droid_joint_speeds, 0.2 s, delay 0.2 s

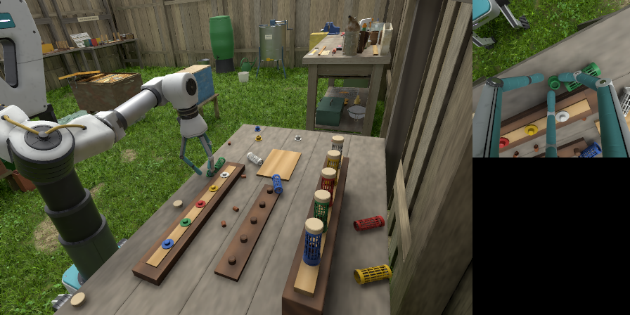R joints 52 -6 -85 89 47 -94 57, 432 243 822, 8 6 -99, 82 56 10, 31, tips 0 -22 200, 19 11 200, -19 11 200. Torso joints 428. Base. Camera 884 -370 1303, -41 76 -51, 90 43 -9

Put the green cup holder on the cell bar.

[0.00, 0.00, 0.00, 0.00, 0.00, 0.00, 0.00, 0.83, 0.000, 0.011, 0.000, 0.000, 0.000, 0.000, 0.005, -0.005, 0.002, 0.000, 0.000, 0.000, 0.00]
